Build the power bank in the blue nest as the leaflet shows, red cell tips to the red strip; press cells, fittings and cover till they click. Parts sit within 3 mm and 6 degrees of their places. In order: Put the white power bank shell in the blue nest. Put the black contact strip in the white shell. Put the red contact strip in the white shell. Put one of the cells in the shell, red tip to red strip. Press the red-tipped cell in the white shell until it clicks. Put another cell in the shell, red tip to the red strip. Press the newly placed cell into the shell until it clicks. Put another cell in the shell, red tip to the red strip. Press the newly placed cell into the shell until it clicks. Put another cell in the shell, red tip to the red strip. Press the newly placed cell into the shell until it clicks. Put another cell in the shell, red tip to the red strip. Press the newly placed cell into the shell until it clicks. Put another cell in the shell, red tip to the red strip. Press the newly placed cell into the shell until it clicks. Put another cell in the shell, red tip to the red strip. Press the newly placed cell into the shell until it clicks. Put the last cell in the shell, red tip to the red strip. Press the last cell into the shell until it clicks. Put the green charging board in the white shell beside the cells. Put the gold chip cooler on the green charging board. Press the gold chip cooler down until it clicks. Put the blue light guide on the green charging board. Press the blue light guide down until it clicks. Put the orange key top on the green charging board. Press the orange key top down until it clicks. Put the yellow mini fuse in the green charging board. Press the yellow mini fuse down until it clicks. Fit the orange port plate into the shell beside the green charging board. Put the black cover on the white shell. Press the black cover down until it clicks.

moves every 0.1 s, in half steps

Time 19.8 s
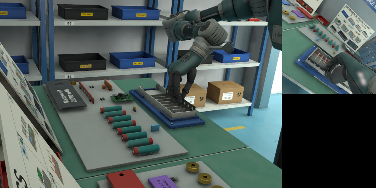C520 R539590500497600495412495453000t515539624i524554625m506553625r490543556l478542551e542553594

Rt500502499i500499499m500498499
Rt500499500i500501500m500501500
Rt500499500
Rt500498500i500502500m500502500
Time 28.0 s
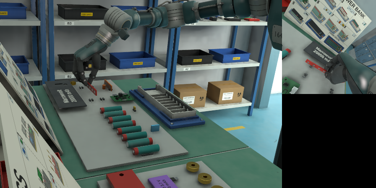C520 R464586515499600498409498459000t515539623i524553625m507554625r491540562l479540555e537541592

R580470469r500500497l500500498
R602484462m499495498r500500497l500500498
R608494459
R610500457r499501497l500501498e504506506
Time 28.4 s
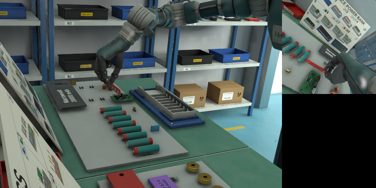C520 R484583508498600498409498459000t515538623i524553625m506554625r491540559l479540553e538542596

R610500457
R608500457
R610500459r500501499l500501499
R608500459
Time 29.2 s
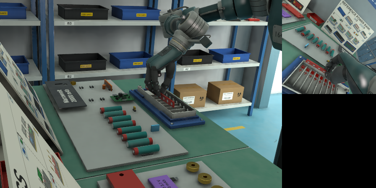C520 R522585494498600498409498459000t515538623i524553625m506554625r490543556l478541551e537548587

R516510495
hold
hold
hold
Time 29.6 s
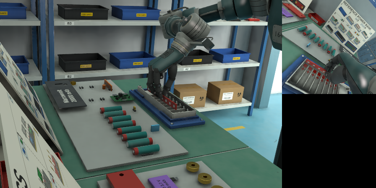C520 R523586494499600498409498458000t515538623i524553625m506554625r490543556l478541551e537549587

R502504498506508504500
R502508496512516507500
R502512496510512505500
R500514496
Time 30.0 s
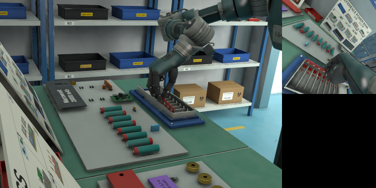C520 R522588493496600504406497465000t515538623i524553625m506554625r490543556l478541551e536550582

R500510498
R500504496
R500502494
R500502492
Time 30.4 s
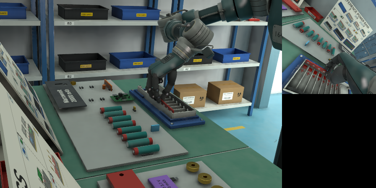C520 R522589492496600504407497465000t515538623i524552625m506554625r490543556l478541551e537551581

R500502498494500498500
R500500502488500495500
R502500502490500495500t503510497
Rt502507498i498496498m500497498
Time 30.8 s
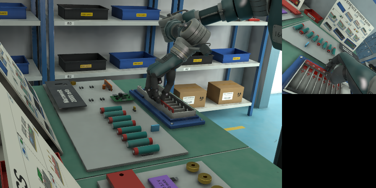C520 R522590493498600499406498465000t515538623i524552625m506554625r490543556l478541551e538552584

Rt501502499i499499499m500499499
Rt500499500i500501500m500501500
Rt500499500i501501500m500501500
Rt500498500i501502500m500502500
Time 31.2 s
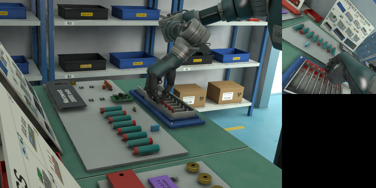C520 R522590492499600499406498465003t515536624i524554625m506555625r490543556l478541551e538552584

Rt500498500i500502500m500503500
Rt500497500i500504500m500504500
Ri500506500m500504500r500499502l501498502
Ri500505500m500503500r500498506l500498505
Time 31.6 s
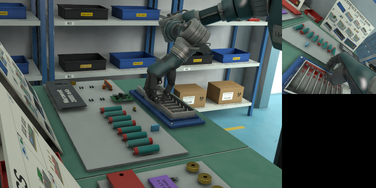C520 R522590492499600498406498465010t515534624i524558625m506559625r490543556l479541551e538552584

Rr500498504l500498505
Rr500497504
Rt500499501r500498503
Rr500499503l501500502
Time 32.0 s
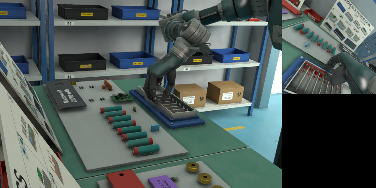C520 R522590492499600498406498465013t515533624i524561625m506561625r490539563l478539556e538552584

hold
Rr500500502
Rl500500501
Rt500496501i499507502m500497498l500500501
Rt500482502i498521503m499486485
Rt500467501i495534501m499481466r500501501
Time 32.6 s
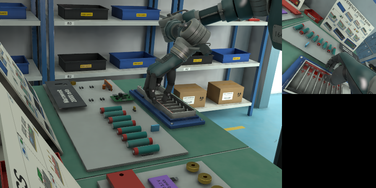C520 R522590492499600499406498465021t514527626i523570628m506555620r490539565l479539559e538552584

Rt501463498i496535497m500488457l500500501
Rt501473496i495523495m501498467
Ri495511497
hold
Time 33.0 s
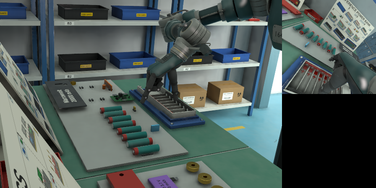C520 R522590492499600499406498465069t515490624i517603625m506544575r490540566l478539560e538552584

hold
hold
hold
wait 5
R502490500
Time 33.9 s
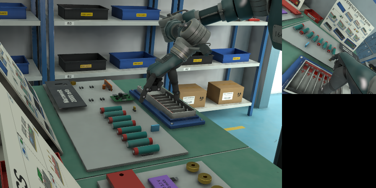C520 R522590492499600499406498465072t515488623i515606623m506544574r490540566l478539560e538552584

R502482498
R499476484
R498478462t500508501i500491502
R492486428500498500500t500510501i500488502
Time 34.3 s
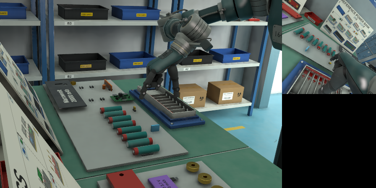C520 R521586489499600498406498465069t515490623i515603624m506544574r490540566l478539560e536551580

R486494403500496500500t500509501e481500409
R483498389500496500500t500507500i500494500e484498397
R483498387500496502500t500506501i500495501m500500499e490494394
R485498387500496502500t500503500i500498500m501500500
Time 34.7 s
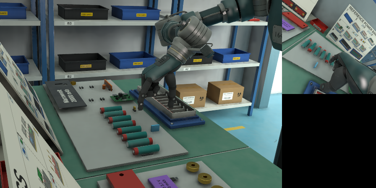C520 R517585465499600499408499462050t515502625i515591626m506544574r490540566l478539560e533551559

R485498389500496502500m500499500
R483498389500496500500m500500501
R483500389
R483498389498496502500
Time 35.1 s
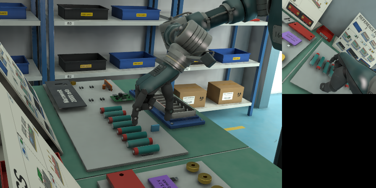C520 R514585444500600500408500460050t516502624i515591625m506543575r490540566l478539560e535549537

R486502395498496502500e528480402
R489512419m500500499e526482426
R493524448498498502500
R497526476
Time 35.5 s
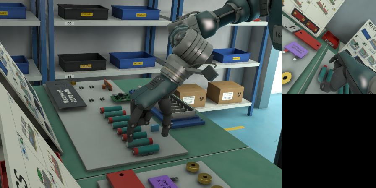C520 R511588426499600499409499458050t516502624i515591625m506544574r490540566l478539560e541545521

R500518494
R502508500
hold
hold
hold
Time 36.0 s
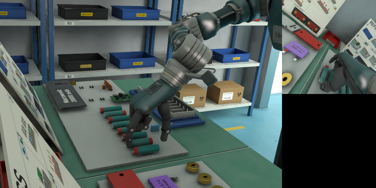C520 R511590426499600499409498458050t516502624i515591625m506544574r490540566l478539560e541546520

hold
R502500502
hold
R502498502
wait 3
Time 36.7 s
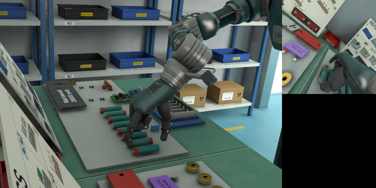C520 R511590426499600499409498458050t516502624i515591625m506544574r490540566l478539560e541547521

R502512500500502500500
R502524500500504500500t500504500i500497500
R504526500t500509500i500491500
R502516500500502500500t500502500i500498500
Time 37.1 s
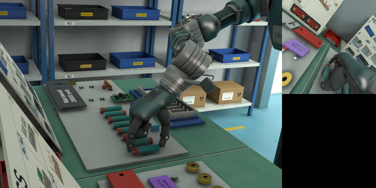C520 R511594426499600499409499459042t516507624i515586625m506544574r490540566l478539560e542548520

R502506500500502500500t500507500i500494500m500500499r500500499l500500499
Rt500512500i500489500m500500497r500500497l501500498
Rt500519499i501482499m500500497l501501497
Rm500500497r500500497
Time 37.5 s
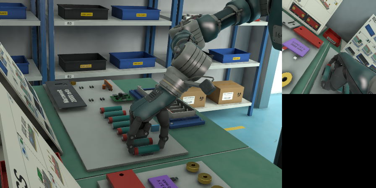C520 R511595426499600499408499460040t515509624i515584626m506544571r490540563l479539557e543549520

Rt501519498i501482498m500500497r500500497l501500497
R502490500m500500497r500500497l500500498
R502478502m500500497r500500497l500500498
R502464502m500500497r500500497l500500498
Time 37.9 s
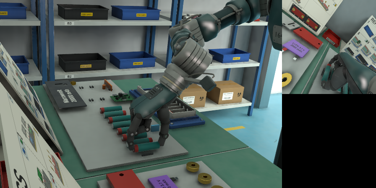C520 R511592426499600499408499460039t515510624i515584625m506544567r491540560l479540554e542548520

R507458510
R522460537m500500497r499501498l500501498
R538472570
R547486589e471514584
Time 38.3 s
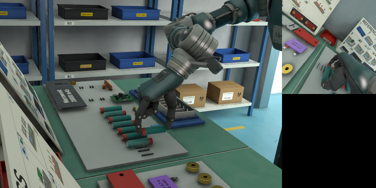C520 R516585436499600498408498460039t515510624i515584625m506544564r490541557l479541552e539548527

R550494595502498500500m500501498r500501499l500501499
R552498595
R552500595502498498500
R552502595r500502499
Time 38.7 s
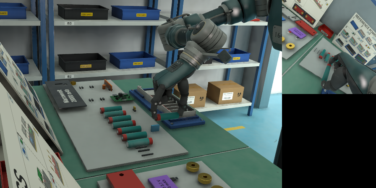C520 R526584456498600499409498459040t515510624i515584625m506545562r490541557l478541551e535551545

R552502595e497510582
R552500593500498500500e501506578
R549502587e503506576
R538506568
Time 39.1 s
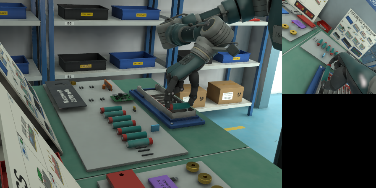C520 R535585475498600498409497458040t515510624i515584625m506545562r490543556l478541551e534553562

R527510546
R515512523
R509512510
R504508502
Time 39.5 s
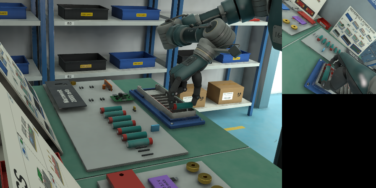C520 R538587479499600498409498458040t515510624i515584625m506545562r490543556l478541551e535555568

hold
R502500498502500500500
hold
hold
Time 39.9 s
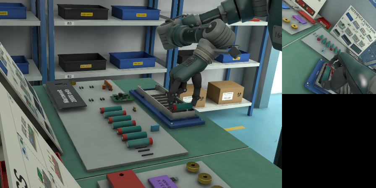C520 R538588479499600499409499458040t515510624i515584625m506545562r490543556l478541551e535555568

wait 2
R506504500498500504500
R508510498496502508500
R506510498496502506500
R504506498t500513499i502487499
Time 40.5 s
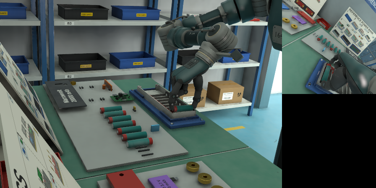C520 R538589479495600498409495459040t515510624i515584625m506545562r490543556l478541551e536556568

R502504500t500505500i501495500
Rt500499500i500501500
Rt500498500i499501500
Rt500498500i499501500
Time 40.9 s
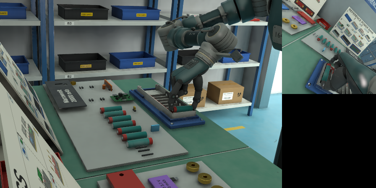C520 R538589479495600497409495459042t515508624i515587625m506545562r490543556l478541551e536556568

Rt500497500i500501500
Rt500494500i500505500m500500502r500499501l500499501
Rt500493500m500499506r500500503l500499504
Rt500493500m500498507r500499504l500499503
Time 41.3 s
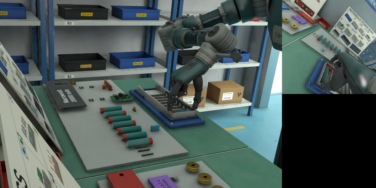C520 R538590479495600497409495459049t515504624i514591625m506544565r490542557l478541553e536557568

Rt500495500m500499507r500498507l501499506
Rt500499500i501500500m500500506
R496496496502498498500t500502500r500499505l501499504
R486492493504498494500
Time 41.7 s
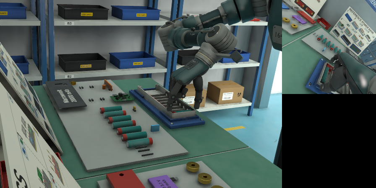C520 R538590479496600498409495458052t515500624i515591625m506543573r490540564l479539559e536556568

R465492484502498494500m500500501
R451496477
R457504481500500500500
R473508488e498494498
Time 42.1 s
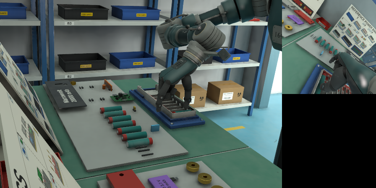C520 R529589475499600499409499458051t515502624i515591625m506543574r490540566l479539559e535555567

R490514495e500498502
R498520498e502504504
R502524500
R504532502
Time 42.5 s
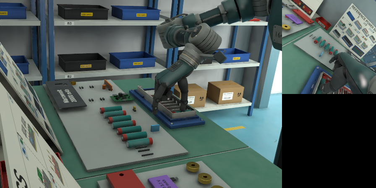C520 R527590474499600498409499458052t514500624i515591625m506543574r490540566l479539559e535554567

R506534502
R506536504t502503501
R506536504
Rt503504501
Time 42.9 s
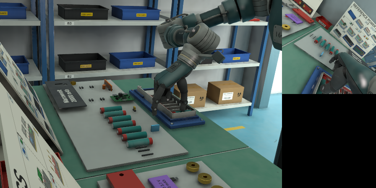C520 R527591474501600499409501458054t513499624i515591625m506543574r490540566l479539559e535554566

Rt504505501
Rt504506501
R506532506
R506522506t505506502
R506508504t505506502
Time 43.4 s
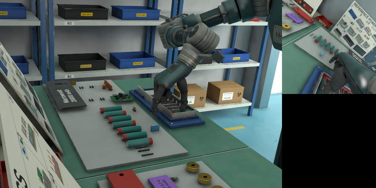C520 R527591474502600500409502458052t514500624i515591625m506543574r490540566l479539559e535554566

R506496502t504506502
R504484500
R500472492t503505500
R495466480t499499499
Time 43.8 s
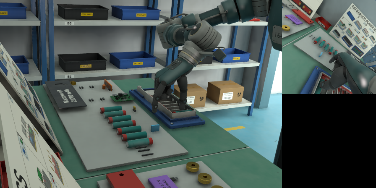C520 R527588474500600499409499458046t518506626i515591625m506543574r490540566l479539559e535554566

R479478453t498496499
R464490428e494486434
R457498410500502500500e495484420
R456498408t499499500
